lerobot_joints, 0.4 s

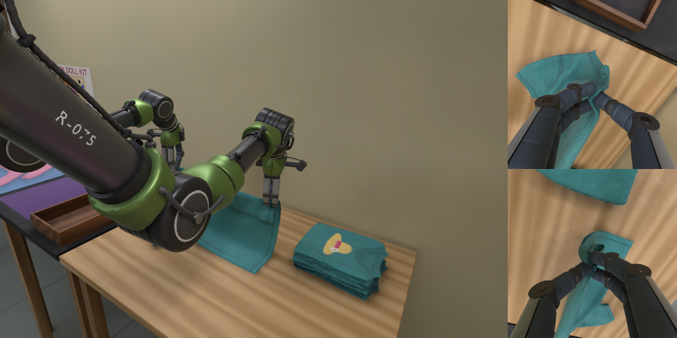R joints -2 33 70 14 -65 158, 739 -182 165, 0 0 -100, -93 -38 0, 0, tips 0 -7 145, 12 5 147, -12 4 147. L joints -4 34 68 -12 -63 -160, 751 189 169, 1 0 -100, 97 24 1, 0, tips 0 9 145, 12 -3 147, -12 -4 146. Torso joints 687. Base. Camera 81 -502 557, 80 46 -38, 51 -86 3
{"right_j1.pos": -2.2, "right_j2.pos": 33.1, "right_j3.pos": 70.2, "right_j4.pos": 13.5, "right_j5.pos": -64.8, "right_j6.pos": 158.3, "right_grip.pos": 0, "right_thumb_x.pos": 0.0, "right_thumb_y.pos": -7.1, "right_thumb_z.pos": 145.2, "right_index_x.pos": 11.5, "right_index_y.pos": 4.7, "right_index_z.pos": 146.7, "right_middle_x.pos": -11.5, "right_middle_y.pos": 3.6, "right_middle_z.pos": 146.7, "left_j1.pos": -3.9, "left_j2.pos": 34.5, "left_j3.pos": 67.9, "left_j4.pos": -12.5, "left_j5.pos": -63.1, "left_j6.pos": -160.2, "left_grip.pos": 0, "left_thumb_x.pos": 0.0, "left_thumb_y.pos": 9.4, "left_thumb_z.pos": 144.6, "left_index_x.pos": 11.5, "left_index_y.pos": -3.4, "left_index_z.pos": 146.5, "left_middle_x.pos": -11.5, "left_middle_y.pos": -4.0, "left_middle_z.pos": 145.9, "t1.pos": 686.7, "forward.pos": 0.0, "left.pos": 0.0, "turn_left.pos": 0.0}

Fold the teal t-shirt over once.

{"right_j1.pos": -1.9, "right_j2.pos": 31.2, "right_j3.pos": 72.2, "right_j4.pos": 13.8, "right_j5.pos": -65.5, "right_j6.pos": 158.2, "right_grip.pos": 0, "right_thumb_x.pos": 0.0, "right_thumb_y.pos": 18.0, "right_thumb_z.pos": 130.3, "right_index_x.pos": 11.5, "right_index_y.pos": -14.5, "right_index_z.pos": 136.4, "right_middle_x.pos": -11.5, "right_middle_y.pos": -16.4, "right_middle_z.pos": 136.3, "left_j1.pos": -4.3, "left_j2.pos": 32.7, "left_j3.pos": 69.8, "left_j4.pos": -12.8, "left_j5.pos": -64.1, "left_j6.pos": -160.1, "left_grip.pos": 0, "left_thumb_x.pos": 0.0, "left_thumb_y.pos": -14.3, "left_thumb_z.pos": 131.4, "left_index_x.pos": 11.5, "left_index_y.pos": 16.2, "left_index_z.pos": 135.9, "left_middle_x.pos": -11.5, "left_middle_y.pos": 14.5, "left_middle_z.pos": 136.1, "t1.pos": 686.7, "forward.pos": 14.2, "left.pos": 0.5, "turn_left.pos": 0.0}
